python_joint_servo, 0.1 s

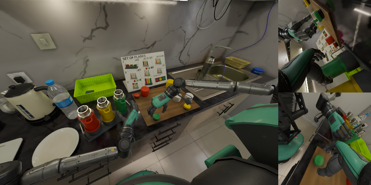R joints 78 82 -98 110 118 -53 -74, 363 -275 75, 0 0 -100, 9 100 0, 66, tips 15 6 124, 24 87 125, 6 87 125, -10 40 66, -22 39 60. L joints 52 19 -101 107 -43 -70 11, 437 -94 116, 97 21 -9, -21 98 0, 75, tips 15 -2 125, 21 -92 125, 4 -92 125, -13 -92 122, -27 -94 107. Torso joints 346. Base. Head -23 40. Camera 94 -33 550, 68 -30 -67, -39 -92 1
right.servo_j([1.365, 1.428, -1.718, 1.913, 2.060, -0.931, -1.294])
right.gripper.move(0.066)
right.move_thumb(0.015, 0.006, 0.124)
right.move_index(0.024, 0.087, 0.125)
right.move_middle(0.006, 0.087, 0.125)
right.move_ring(-0.010, 0.040, 0.066)
right.move_little(-0.022, 0.039, 0.060)
left.servo_j([0.907, 0.332, -1.759, 1.869, -0.743, -1.224, 0.191])
left.gripper.move(0.075)
left.move_thumb(0.015, -0.002, 0.125)
left.move_index(0.021, -0.092, 0.125)
left.move_middle(0.004, -0.092, 0.125)
left.move_ring(-0.013, -0.092, 0.122)
left.move_little(-0.027, -0.094, 0.107)
torso.move(0.346)
base.move(0.000, 0.000, 0.000)
head.move(-0.396, 0.699)

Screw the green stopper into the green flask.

right.gripper.move(0.067)
right.move_index(0.024, 0.088, 0.125)
right.move_middle(0.006, 0.088, 0.125)
right.move_little(-0.021, 0.039, 0.060)
left.move_middle(0.004, -0.091, 0.125)
left.move_ring(-0.013, -0.093, 0.122)
left.move_little(-0.027, -0.094, 0.108)
